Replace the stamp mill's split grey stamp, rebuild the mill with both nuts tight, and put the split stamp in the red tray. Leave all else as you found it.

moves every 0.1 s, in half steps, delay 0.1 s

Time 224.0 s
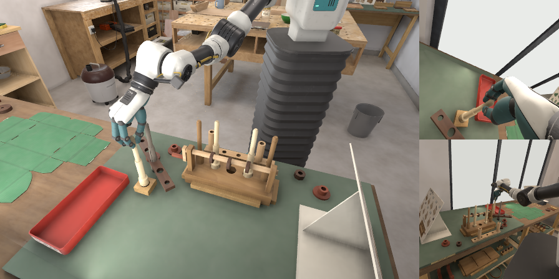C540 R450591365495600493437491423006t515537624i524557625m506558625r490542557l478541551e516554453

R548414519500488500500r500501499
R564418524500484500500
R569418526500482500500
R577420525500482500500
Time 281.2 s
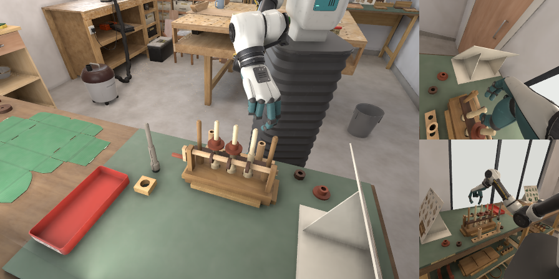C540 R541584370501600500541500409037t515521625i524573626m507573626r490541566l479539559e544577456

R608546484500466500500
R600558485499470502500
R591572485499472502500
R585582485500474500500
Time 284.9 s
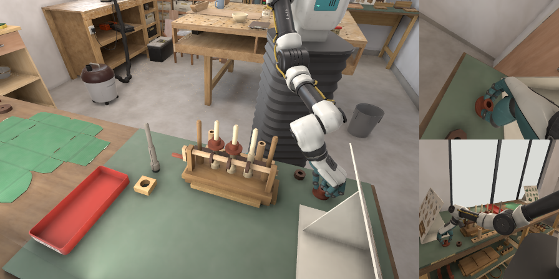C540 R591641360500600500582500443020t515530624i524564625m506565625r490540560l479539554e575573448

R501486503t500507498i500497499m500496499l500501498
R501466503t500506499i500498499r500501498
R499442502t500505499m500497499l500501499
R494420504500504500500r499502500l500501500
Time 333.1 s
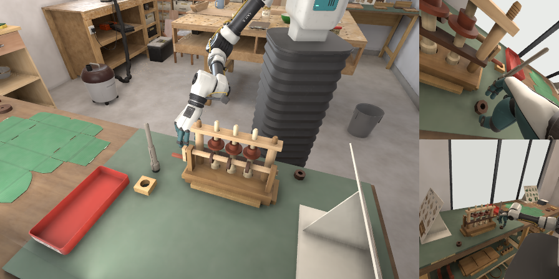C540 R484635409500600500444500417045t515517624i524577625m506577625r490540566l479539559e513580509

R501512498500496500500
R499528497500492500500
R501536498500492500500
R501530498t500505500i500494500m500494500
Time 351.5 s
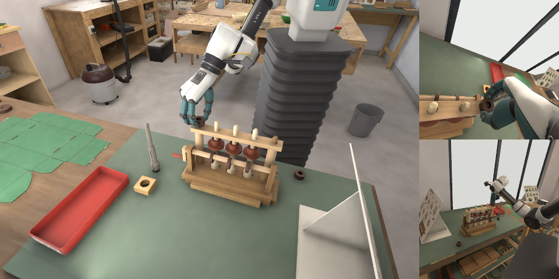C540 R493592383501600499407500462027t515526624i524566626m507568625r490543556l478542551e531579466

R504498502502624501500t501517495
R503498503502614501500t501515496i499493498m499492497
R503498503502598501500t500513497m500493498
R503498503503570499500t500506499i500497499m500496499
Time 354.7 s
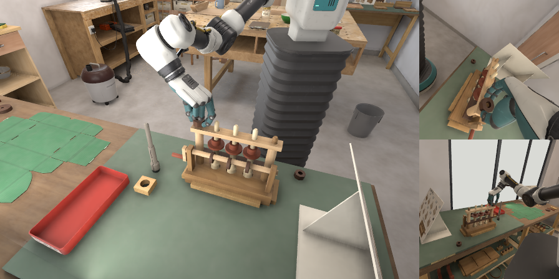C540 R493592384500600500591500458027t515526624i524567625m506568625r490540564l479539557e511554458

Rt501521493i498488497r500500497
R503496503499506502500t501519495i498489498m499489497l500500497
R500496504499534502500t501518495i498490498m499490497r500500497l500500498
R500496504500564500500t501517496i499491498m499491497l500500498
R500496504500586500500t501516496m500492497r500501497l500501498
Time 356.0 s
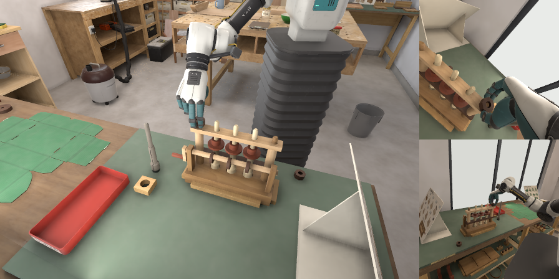C540 R493592384501600500464500407028t515526624i524568626m506569626r490542556l478541551e515576479

R504496502502622501500t502516496i498491498m500491497
R504496502502626501500t502520494i498489497m500489496
R504496502502626501500
R504496502502624501500t502519495m500490497
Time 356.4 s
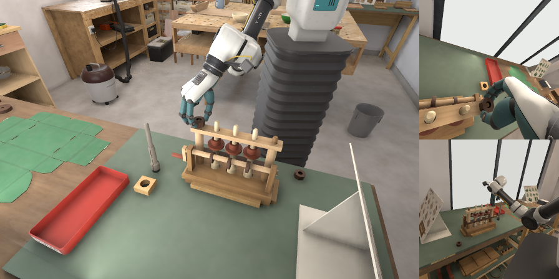C540 R493592384501600499407500464027t515526624i524567625m506568625r490543556l478542551e536578461

R504496502502612501500
R504496502502598501500t502517495i499491497m500491497
R504496502502568501500t501508498i499496499m500496499
R504496502502534501500t500499500i500501500m500501500
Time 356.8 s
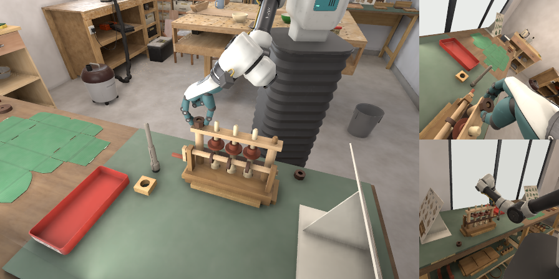C540 R493592384500600499406500535027t515526624i524567625m507568625r490543556l478542551e543568447

R504496502502508501500t500497500i500503500m500502500
R504496502500496500500t501496500i500504500m500504500
R504496502500472500500t501493500i500507500m500506500r500499502l500499502
R503496503500442500500t500495500i499506500m500506499r500498506l500499503
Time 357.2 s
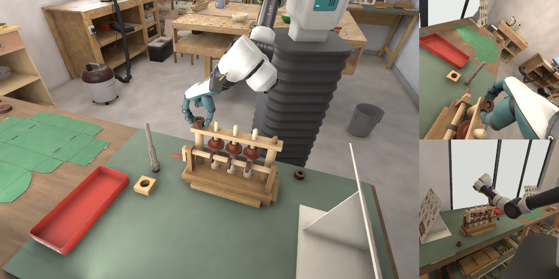C540 R494592383500600500408500540034t515522624i524571625m507572625r490543556l478542551e543568447

R502496505500412500500i500504500m500503500r500499504l501497504
R502496505500394500500i500501500r500497504l501499505
R502496505500382500500r500498504l500500503
R502496505499376502500l500500503
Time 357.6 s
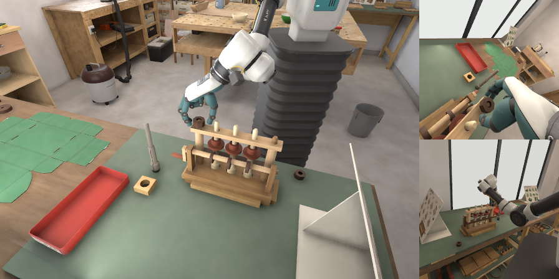C540 R494592384500600500402500480043t515518624i524576625m507576625r490540561l479539556e536579462

R503496503499376502500
R504496502498378499500r500500502
R504494502499382497500r500501501l500500501
R503494503501382498500r500501501
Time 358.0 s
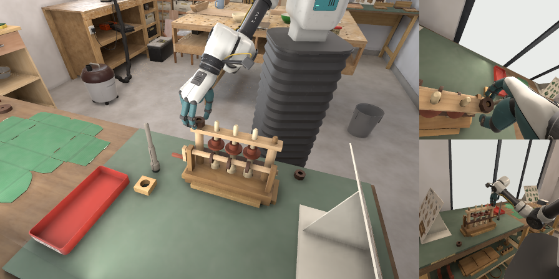C540 R493592384499600500450500413043t515518624i524576625m507576625r490539565l478539558e515576480

R501494503499390497500r500501501
R499496502499396497500l501500501
R500494500499404497500
R498494499499404497500
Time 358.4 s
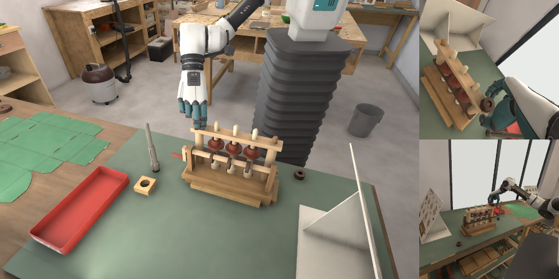C540 R493592385499600501523501403043t515518624i524576625m507576625r490540566l479539559e503564482

R498496499501402498500
R500496500501404498500t500504500i500495500m500495500
R503496499500408500500
R504494502498426499500t500504500i500495500m500495500
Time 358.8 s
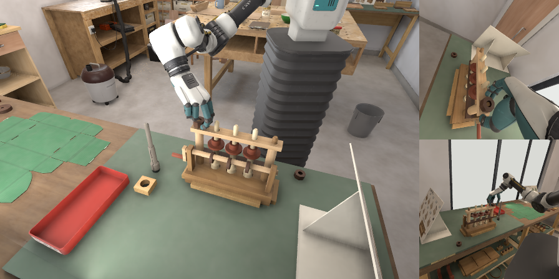C540 R493592384500600500578501437039t515520624i524573625m507574626r490540566l479539560e508558464

R504494502500458500500t500504501i500499500m500500499
Rt500503500i500501500m500501500
R502496505t500504500
Ri500497500m500498500
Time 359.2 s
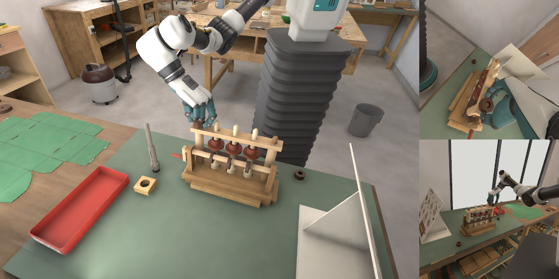C540 R493592384500600500592500460033t515524624i524572625m507572625r490540566l479539560e511554457

R503496503500500500500t501512497i499492498m499493498r500500498l500500498
Rt502524493i498486497m499487496r500500497l500500497
Rt503533487i498483495m499483494
Rr500500497l501500497
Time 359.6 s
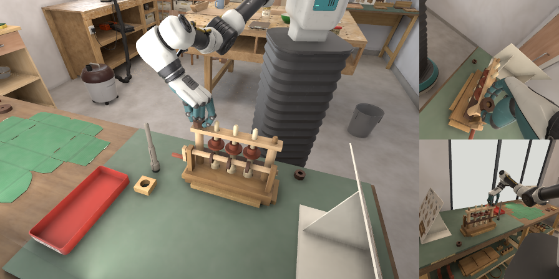C540 R493592384500600500592500460026t515528624i524567625m506569625r490540563l479539557e511554457

R502494501497504501500i498484495r500500497
R502494501499530502500t503529489i498485496m500485495l501501498
R503496503499562502500t502526490i498487496m500486495r500500497l500500498
R503496503500586500500t501522492i498488497m500488496l500500498
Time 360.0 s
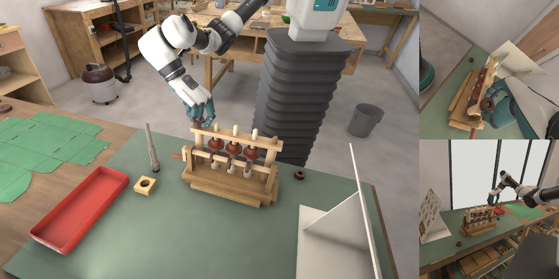C540 R493592384499600500582501443026t516528624i524568625m506569625r490540561l479540555e508558464

R505496504498596499500t501519494i498490498m500490497r500500497l500500498
R505496502498600499500t501516495i498492498m500492497l500501498
R505496502498600499500t500514496i499493498r499501498
R505496502498598499500t500511497i499494498m499494498l500501499
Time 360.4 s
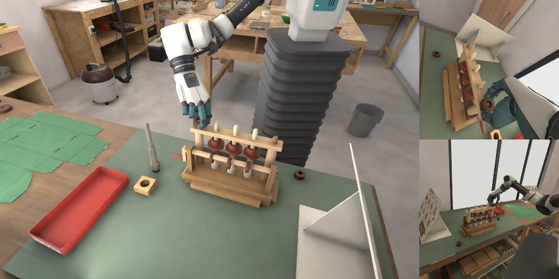C540 R493592384500600500529500404027t515528624i524568625m507570625r490540558l479540552e503564482

R504496500498604499500t501512497i499493498m499492498l500501499
R504496500500610500500t502517495i498491498m499490497r500502499
R503496499500616500500t503522493i498489497m500488496
R502496501499620502500i498488497m500488496
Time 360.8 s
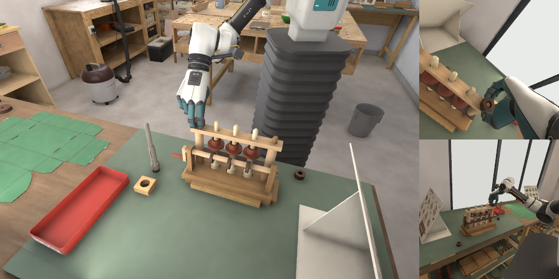C540 R494592384501600500457500410027t515527624i524568625m506570625r490542556l478541551e514576480

R502496501502622501500t502523493m500488496r500501499
R502496501502624501500t502522493
R502496501502626501500
R501496503502624501500t502521493i498490497m499489496
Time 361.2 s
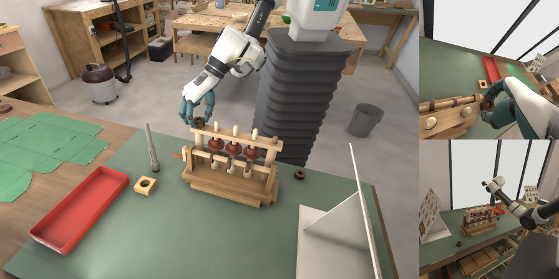C540 R494593384501600499404500472026t515527624i524567625m506569625r490543556l478541551e536579462

R501496503502614501500t502519495m500490497
R501496503502600501500t501518495i499491498m500491497
R503494503502570501500t500509498i500496499m500496499
R503494503500536500500t500500499i500501500m500501500
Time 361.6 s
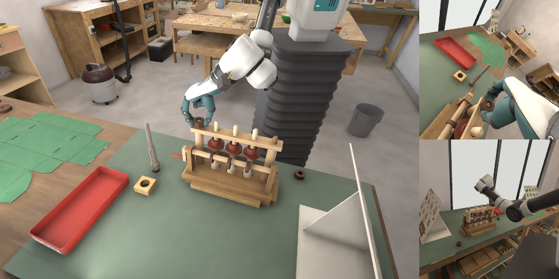C540 R493593383500600500409500541027t515527624i525568625m506570625r490543556l478541551e543568447

R503496503500510500500t500498500i500502500m500502500
R503496503500496500500t500496500i499504500m500504500
R503496503500474500500t500493500i499507500m500506500r500499502l500499501
R503496503500444500500t500493500i499507500m500504500r500499504l500499503
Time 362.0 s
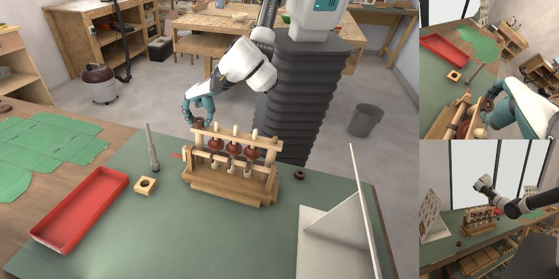C540 R494592384500600500407500537036t515523624i524572625m507574625r490543556l478541551e543568447

R503496503500414500500t500495500i500504500r500497505l501497504
R503496503500394500500t500498500i500501500r500499506l501499505
R502496505499382502500i500499500
R502496505499376502500r500500504l500500503
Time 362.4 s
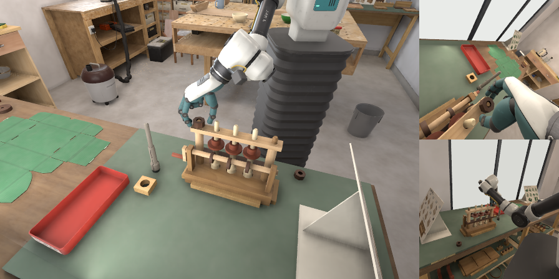C540 R494593384500600500404500471043t515518624i524576625m507576625r490541563l479539557e536579462

R503496503500374500500
R504496502500378500500r500500502l500500502
R504496502498380499500
R503496503499382497500r500500501
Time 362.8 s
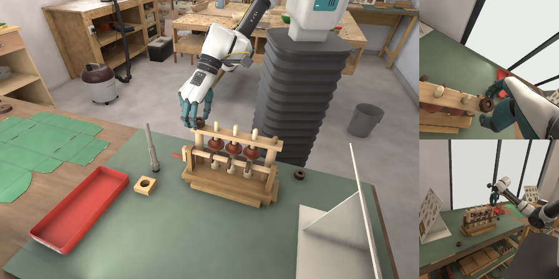C540 R493593384498600501458500409043t515518624i523575625m507576625r490540565l479539559e515576479

R503494503499386497500
R501494503499396497500
R500494500499402497500
R498494499499402497500
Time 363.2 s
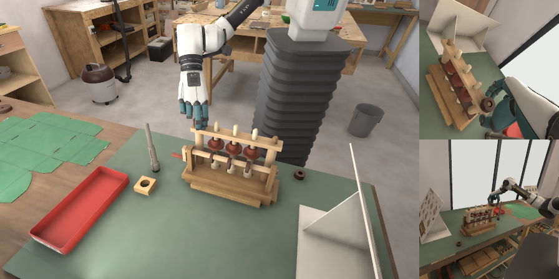C540 R493593385499600500531501405043t515518624i523575625m507576625r490540566l479539559e503564482

R499494497501404498500
R501496498501404498500t500504500i500495500m500495500
R503496499500408500500
R504494502498422499500t500504500i500495500m500495500
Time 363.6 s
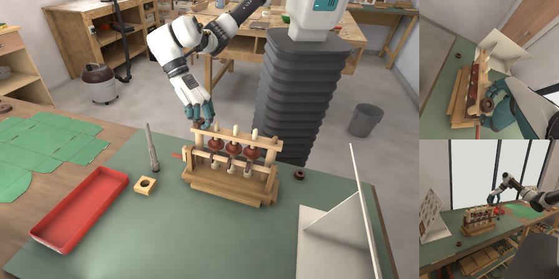C540 R493593384500600500582500443037t515520624i524572625m507572625r490540566l479539559e508558464

R503494503500452500500t500504500i500495500m500495500
R502494505500480500500i500495500m500495500
R502496505t500503500
Rt500501500i500499500m500499500
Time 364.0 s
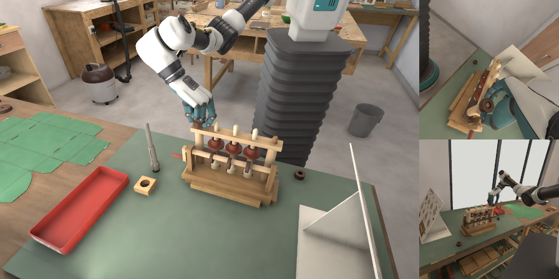C540 R493592384500600500593499463030t515523624i524568626m506569626r490540566l479539559e511554457

Rt501514497i499493498m499493497r500500498l500500499
Rt503526492i498487496m499486494r500500497l500500497
Rt503530490i498484495m499484493l501500497
Rt503527491i498486496m500485494r500500497
Rt502525492i498486496r500500497l501501498
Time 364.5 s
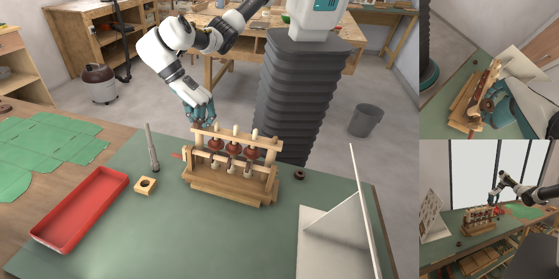C540 R493593384500600500593500462026t515526624i524567625m506568625r490540563l479539556e511554457

R501496503499524502500t502523492m500486495l500501498
R498496504499556502500t501521494i499488497m500487496r500500497l500500498
R500496504500582500500t501519494i499490497m499489496l500500498
R500496504500594500500t501516496i499490498m499490497r500501497l500501498
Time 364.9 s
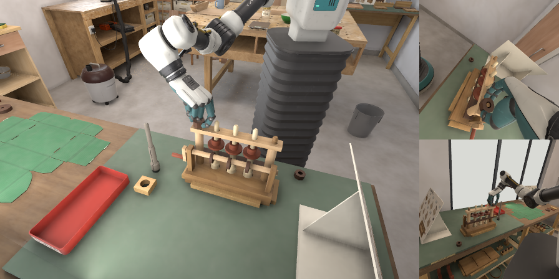C540 R493593384499600500581501442026t515526624i524567625m507568626r490540560l479540554e506559468

R502498505500598500500t501513497i498492498m499491497l500501498
R503498503498600499500t501511497m500491497l500501498
R503498503498598499500t501510498i498493498m500492497r499501498
R503498503500602500500t501509498i499493498l500501499
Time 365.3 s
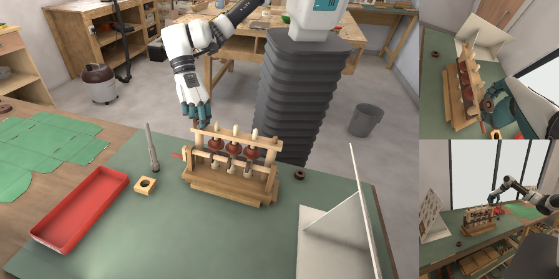C540 R493593384500600500528500404027t515526624i524567626m506569626r490541557l479541552e503565483

R503498503500606500500t501510498i499492498m500491497r499501499
R503498503499612502500t501512497i499491498m500490497r500502499
R503498503499614502500t501514497m500489497
R504498502500618500500
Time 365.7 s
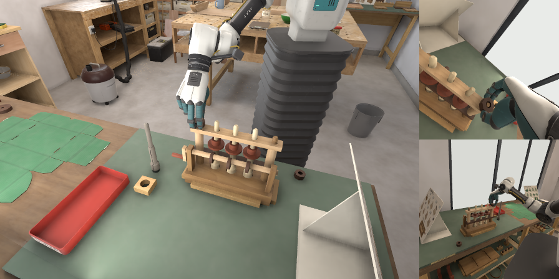C540 R493593384500600499457500410027t515526624i524567626m506568626r490543556l478542551e517577478

R501498503502622501500m499490497
R503498503502626501500t500513497m499491497
R503498503502626501500t500512497i498493498m500493497
R504498502502622501500t499510497i499494498
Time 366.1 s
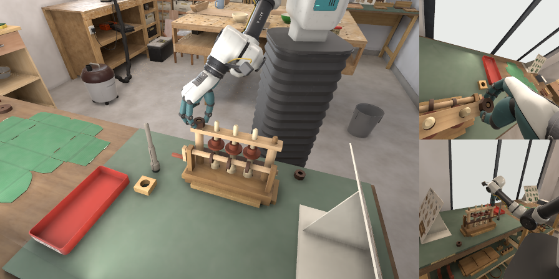C540 R493593384501600499404500472027t516525624i524566626m506568626r490543556l478542551e537578460

R504498502502608501500t500509498i499495499m500494498
R504496502502588501500t500506499i499497499m500496499
R505496504502554501500t501502500i500499500m500499500
Rt501499500i500501500m500501500
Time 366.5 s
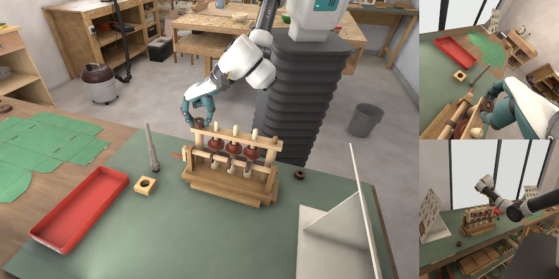C540 R493593383500600500408500539028t514524624i524567625m507568626r490543556l478542551e543567446

R503496503500502500500t501497500i500503500m500503500
R504496502500488500500t500495500i499506500m500505500
R503496503500460500500t500493500i499509500m500507500r500499502l500500503
R503496503500428500500t500496500i500507500m500505500r500498506l501498505
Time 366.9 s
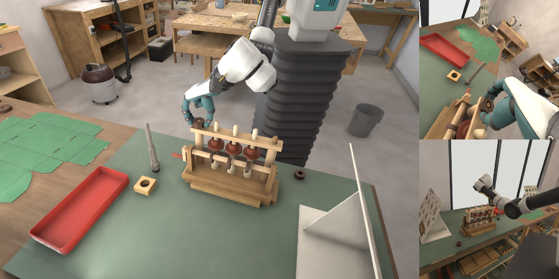C540 R493593384500600500407500538036t515521624i524571626m507572626r490543556l478542551e543569448

R500498504499402502500i500503500m500502500r500498504l501497505
R502496505499388502500r500498506l501498505
R502496505500380500500i500499500r500499505l500500503
R503494503500374500500r500499505l500500503
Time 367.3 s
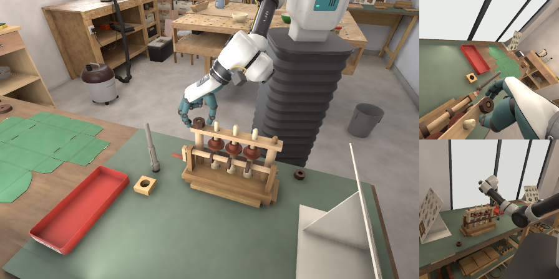C540 R493593384500600501408500462043t515518624i524576626m507576626r490540563l479539558e534580464

R502494501500374500500r500500502
R504494502498378499500r500500501
R504496502499384497500
R503496503499388497500
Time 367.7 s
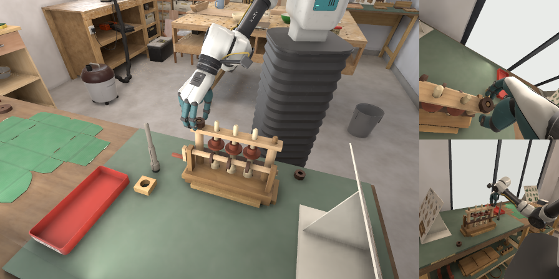C540 R493593384499600501458500409043t515518624i524576626m507576626r490540566l479539559e513574481

R501494503499392497500
R502494501499398497500
R500494500499402497500
R498496499499404497500
